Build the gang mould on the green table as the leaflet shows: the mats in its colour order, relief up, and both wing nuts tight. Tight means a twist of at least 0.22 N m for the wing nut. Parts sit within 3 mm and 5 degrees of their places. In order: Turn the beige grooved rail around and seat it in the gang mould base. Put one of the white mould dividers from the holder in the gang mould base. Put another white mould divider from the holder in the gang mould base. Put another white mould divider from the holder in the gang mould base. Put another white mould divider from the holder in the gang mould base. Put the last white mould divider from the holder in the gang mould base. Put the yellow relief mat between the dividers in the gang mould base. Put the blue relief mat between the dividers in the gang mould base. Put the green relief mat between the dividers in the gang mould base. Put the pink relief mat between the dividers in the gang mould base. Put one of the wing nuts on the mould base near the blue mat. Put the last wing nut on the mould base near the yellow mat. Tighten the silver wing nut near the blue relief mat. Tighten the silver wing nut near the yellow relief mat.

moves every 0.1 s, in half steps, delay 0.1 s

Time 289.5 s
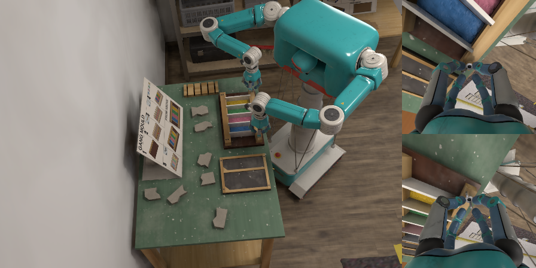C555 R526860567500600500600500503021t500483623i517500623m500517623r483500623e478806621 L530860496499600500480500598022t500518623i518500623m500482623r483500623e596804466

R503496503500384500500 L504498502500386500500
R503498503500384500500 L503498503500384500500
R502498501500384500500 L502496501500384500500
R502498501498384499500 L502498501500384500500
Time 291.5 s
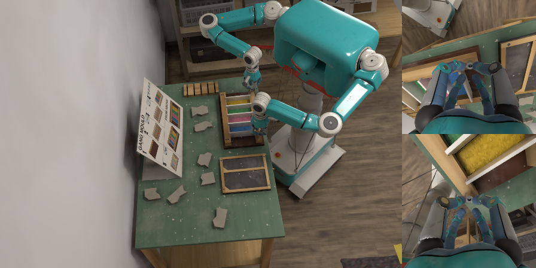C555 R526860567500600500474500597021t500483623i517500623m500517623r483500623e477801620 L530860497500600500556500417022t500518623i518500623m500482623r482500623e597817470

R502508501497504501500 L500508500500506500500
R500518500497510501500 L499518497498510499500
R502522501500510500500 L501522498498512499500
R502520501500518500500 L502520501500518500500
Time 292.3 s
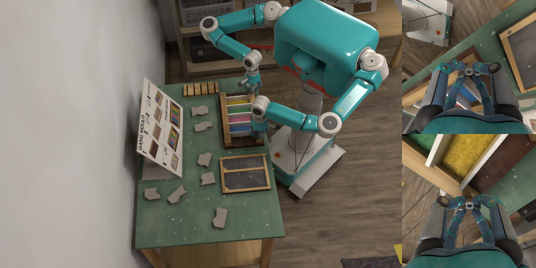C555 R526865567500600499537501593021t500483623i518500623m500517623r483500623e478807621 L530866496500600500494500400022t500518623i518500623m500482623r482500623e597816469

R500498500500616500500 L501496503500616500500
R500498500498616499500 L501496503500616500500
R500496500498616499500 L502496501502616501500
R500496500500616500500 L502496501502616501500t500499499
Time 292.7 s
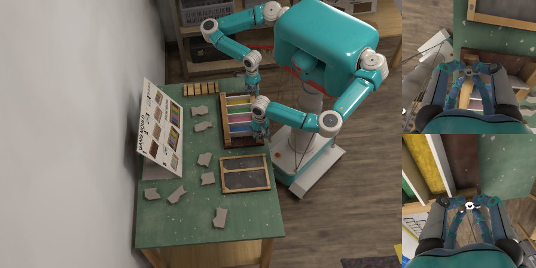C555 R526865567500600499591501542021t500483623i518500623m500517623r482500623e479811622 L530866496500600500428500431023t500518624i518500623m500482623r482500623e597812468

R502498501500616500500r500500499 L502496501500616500500
R500498500500616500500 L502498501500616500500e498496499
R501498503500616500500 L502496501500618500500
R502496501498616499500 L502496501500618500500
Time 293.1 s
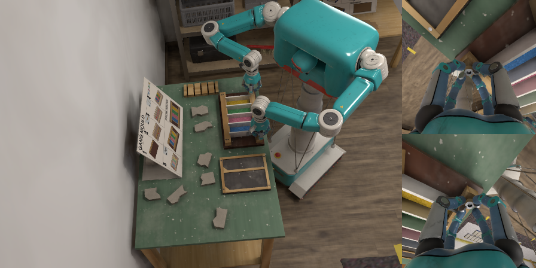C555 R525865567500600499591500459021t500483623i518500623m500517623r482500623e480816623 L530866496500600500401500510023t500518623i518500623m500482623r482500623e596810467

R502496501498616499500 L502496501500616500500m500501500
R501498503499616497500 L503498499500616500500
R501498503501616498500i498500499 L501496498500616500500
R502498501500616500500r500500501e504514500 L500496500500616500500t500499500
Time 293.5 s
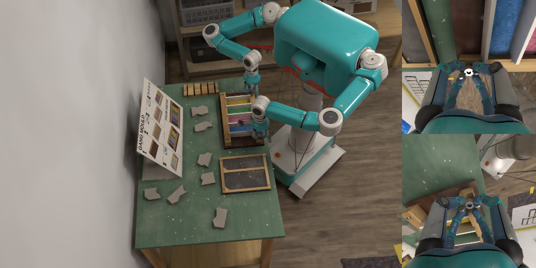C555 R525865567500600499528499404021t500483623i518500623m500517623r482500623e481821624 L530866496500600500443500582023t500518623i518500623m500482623r482500623e596807467

R502498501500616500500e501502498 L500496500502616501500
R502496501498616499500 L500498500502616501500
R500496500498616499500i499500500e499500502 L500498500500616500500
R501498503500616500500 L500496500500616500500
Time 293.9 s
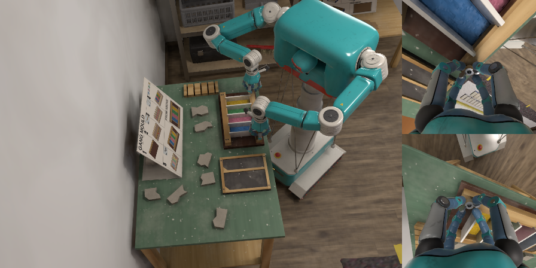C555 R525865567499600499446499416021t500483623i518500623m500517623r482500624e482822624 L530866496500600500525500597022t500518623i518500623m500482623r482500623e596805467

R501498503501616498500e502502501 L500496500500616500500
R502498501499616497500e500494500 L502498501500616500500t500498499
R502496501498616499500r501500499 L501498503500616500500
R502494501500606500500 L500494500500608500500
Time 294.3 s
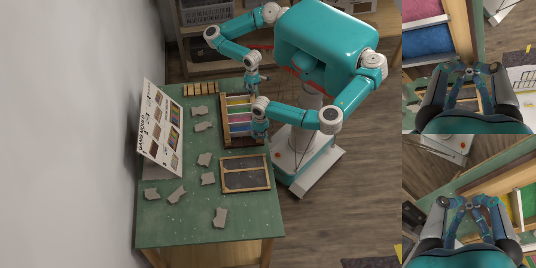C555 R526865567500600499401499486021t500483623i518500623m500517623r482500624e482823624 L530866496500600500590500544022t500518623i518500623m500482623r482500623e595803467

R502484501500558500500 L500484500m500500499
R500472500500500500500 L500472500500498500500
R499472502500442500500i498500499e484446491 L502470501500442500500
R499478502499404502500e481436494 L502476501500404500500
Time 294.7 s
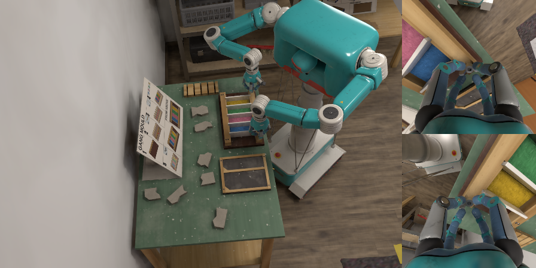C555 R526862567500600499401500513021t500483623i518500623m500517623r482500623e481819623 L530862496500600500598500519021t500517623i518500623m500483623r482500623e595801466

R499486502499388502500i500500499 L502486501500388500500m500500501
R501494503502384501500i501500500 L502494501500384500500t500501501
R500498500502384501500 L502498501500384500500
R500498500502384501500 L502498501500384500500
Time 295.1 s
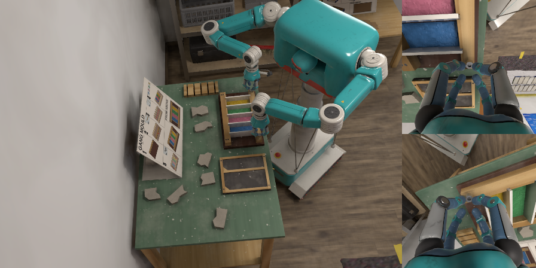C555 R525860567499600499424499436021t500483623i517500622m500517623r482500623e479812622 L530860496500600500553500585022t500517623i518500623m500482623r482500623e596801466

R500498500500384500500 L504498502500384500500e503512499
R500496500500384500500 L504496502500384500500
R502498501500384500500 L502498501500384500500
R503498499499384502500 L499496502498384499500
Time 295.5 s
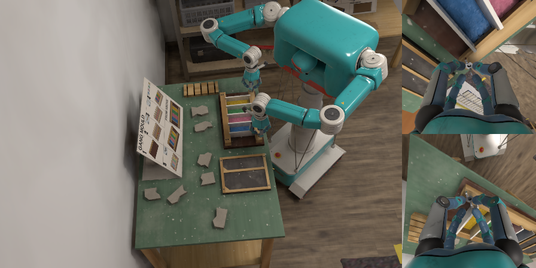C555 R525860567500600499499499400021t500483623i517500623m500517623r482500623e478809622 L530860496500600500470500595022t500518624i518500623m500482623r482500623e596803466

R502498501501386503500 L501498503498386499500
R502496501501386503500 L501496503499386502500
R503496499500384500500 L504498502499384502500e504516500
R503498499500384500500e500496500 L502498501500384500500
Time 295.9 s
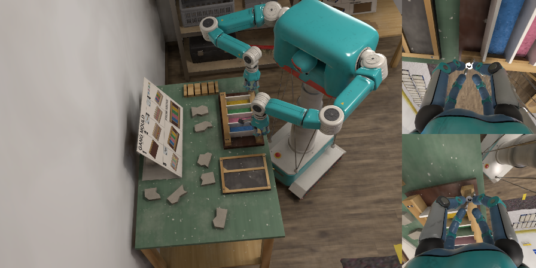C555 R525860567499600499575500434021t500483623i517500623m500517623r482500623e478805621 L530860496499600500408500540022t500518624i518500623m500482623r482500623e596805466

R502498501500384500500 L501498503500384500500
R502498501502384501500 L501498503500384500500
R502498501499384502500 L501498503500384500500
R504498502499384502500 L499496502500384500500
